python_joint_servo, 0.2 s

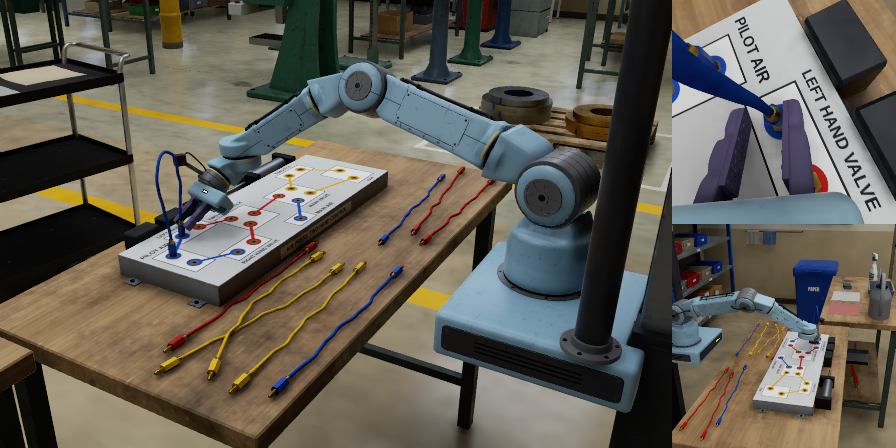R joints 9 70 23 60 -119 -57 -95, 770 162 78, 21 80 -56, 97 -26 0, 26. Torso joints 569. Base. Camera -180 1164 685, 46 -79 -42, -86 -50 1
arm.servo_j([0.165, 1.223, 0.404, 1.050, -2.071, -0.987, -1.649])
arm.gripper.move(0.026)
torso.move(0.569)
base.move(0.000, 0.000, 0.000)

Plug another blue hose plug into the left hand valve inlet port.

arm.servo_j([0.172, 1.140, 0.366, 1.082, -2.118, -1.048, -1.564])
